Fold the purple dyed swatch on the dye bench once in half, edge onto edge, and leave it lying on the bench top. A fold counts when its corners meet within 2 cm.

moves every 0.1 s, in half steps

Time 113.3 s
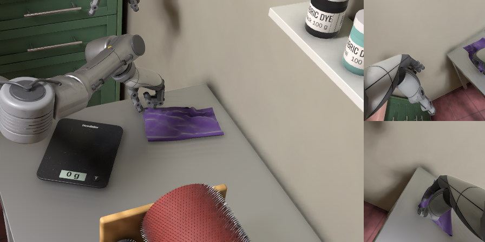C540 R501755568506600502594494533010t515532634i517569636m507547580r489544571e442689478 L474709611500600500411500454104t509510633i525388635m506387635r489387631e391656664

R497498501
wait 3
Rt501505500i500496500
Rt501506500i500494500
Rt501506500i501494500
Rt501505500i501494500
Rt501505500i501494500
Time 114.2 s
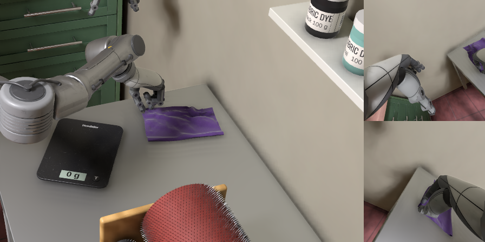C540 R501755568506600502594494533000t517539634i517562636m507547580r489544571e442689478 L474709611500600500411500454104t509510633i525388635m506387635r489387631e391656664

Rt501505500i501494500
Rt501505500i501494499
Rt501505500i501494498
Rt501505500
Rt501506500i500496499
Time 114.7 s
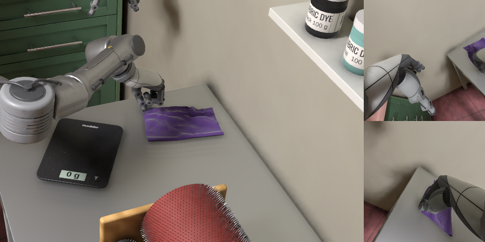C540 R501755568506600502594494533000t517544635i518556635m507547580r489544571e442689478 L474709611500600500411500454104t509510633i525388635m506387635r489387631e391656664

Rt501506498i500496499m500500499
Rt501511496i501490497m500500496r500500497
hold
Rt501511497m500500497r500500497
Rt501511497m500500497r500500497
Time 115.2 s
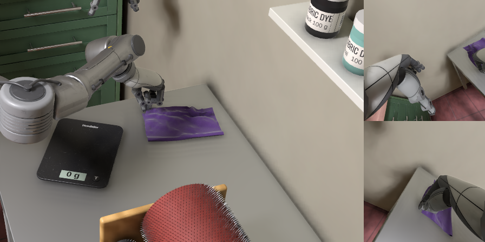C540 R501755568506600502594494533000t517544635i518556636m507547576r489544568e442689478 L474709611500600500411500454104t509510633i525388635m506387635r489387631e391656664

Rt501511497m500500497r500500497
Rt501511496m500500497r500500497
R498496499t501511496m500500497r500501497
R499490497t501511497m500500497
R499486497t501511497m500501497r500501498
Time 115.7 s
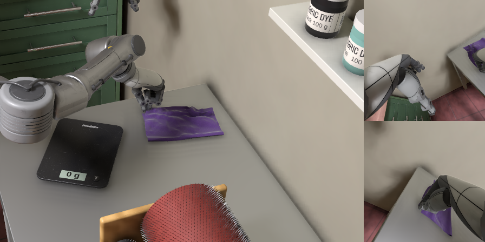C540 R501755567506600502594494533000t517544635i518556636m507547571r489545563e442688478 L474709611500600500411500454104t509510633i525388635m506387635r489387631e391656664

R499484497t501511497r500501499
R499488497t501511496r500501499
Rt501511496
Rt501511497
Rt501504498i501497499m500499503r500499502
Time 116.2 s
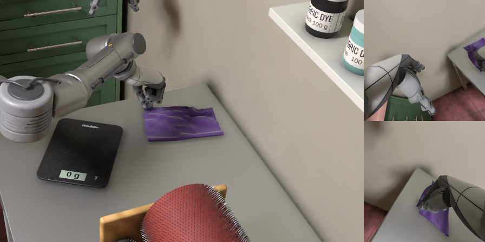C540 R501753567506600502594494533000t517544636i518556636m507548570r489546562e442687477 L474709611500600500411500454104t509510633i525388635m506387635r489387631e391656664

Ri500498499m500499505r500499505
Rt501504498m500499507r500498506
Rt501506498i501494498m500500504r500499504
Rt501507498m500500501r500500501
R497496501t501505499i501495499
R496492502t500498499i500502500m500500501r500500501
